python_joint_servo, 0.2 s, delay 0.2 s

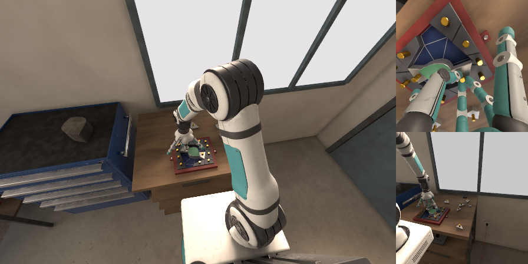R joints -21 28 116 3 36 17, 493 177 66, -2 2 -100, 100 4 -2, 6, tips 0 -11 146, 99 -32 140, 7 9 147, -6 8 146, -99 -33 140. Torso joints 725. Base. Camera 17 176 804, 61 -10 -79, -16 -99 0
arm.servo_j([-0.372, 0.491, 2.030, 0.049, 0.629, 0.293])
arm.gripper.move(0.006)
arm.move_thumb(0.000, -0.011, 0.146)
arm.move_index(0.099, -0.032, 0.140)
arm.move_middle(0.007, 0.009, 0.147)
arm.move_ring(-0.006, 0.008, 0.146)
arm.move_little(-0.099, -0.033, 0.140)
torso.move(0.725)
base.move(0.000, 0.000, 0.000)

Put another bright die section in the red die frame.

arm.servo_j([-0.370, 0.511, 2.026, 0.050, 0.613, 0.290])
arm.gripper.move(0.000)
arm.move_thumb(0.002, 0.005, 0.135)
arm.move_index(0.099, -0.032, 0.141)
arm.move_middle(-0.004, -0.006, 0.136)
arm.move_ring(0.000, 0.000, 0.140)
arm.move_little(-0.100, -0.033, 0.140)
